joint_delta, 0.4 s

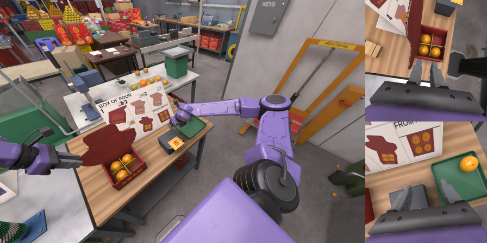R joints 104 74 63 116 43 65 37, 546 -333 925, 51 -4 -86, -4 -100 2, 72. L joints 107 51 74 97 99 77 -66, 537 141 1033, 4 -48 -88, -99 -11 1, 24. Torso joints 763. Base. Head -38 46. Camera 113 -50 1480, 54 -43 -72, -62 -79 0

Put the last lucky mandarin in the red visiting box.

R497552486368616416358500
